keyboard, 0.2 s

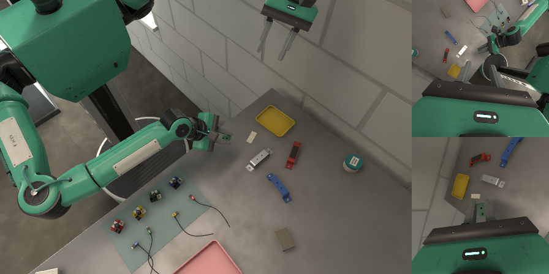R -11 814 476, 67 72 17, -22 41 -88, 19. L 105 509 534, -37 87 -33, -91 -26 33, 45. Camera 945, -9 86 51, 100 10 0

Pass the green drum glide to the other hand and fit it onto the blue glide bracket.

R> d5 r21 s4 i2 q1 l8 x19 L> a2 s9 k1 e2
